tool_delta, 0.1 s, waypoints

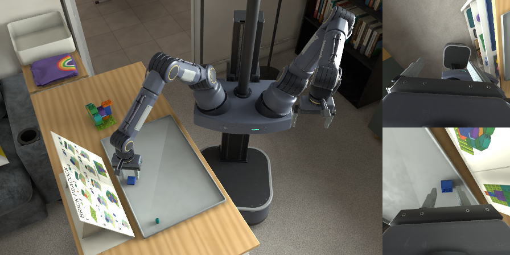R -267 1294 886, 0 100 0, -99 0 11, 48. L 426 1038 936, 0 100 0, -100 0 7, 110. Base. Camera 1348, -1 75 66, 100 1 0

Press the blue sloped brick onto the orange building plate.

R499501500 L500501500 B500500500
